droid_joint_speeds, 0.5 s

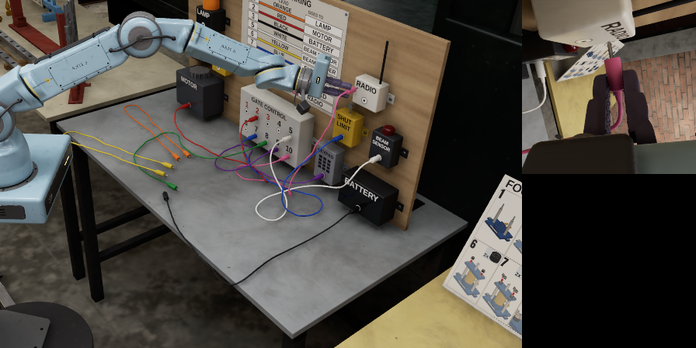R joints -13 58 -14 56 -125 26 43, 915 36 356, 95 -27 -12, 10 -11 99, 12. Torso joints 578. Base. Camera 623 -1336 1004, 6 84 -55, 100 -4 5

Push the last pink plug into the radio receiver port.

[0.00, 0.09, -0.03, -0.07, -0.04, 0.06, 0.00, 1.00, 0.000, 0.000, 0.000, 0.000]
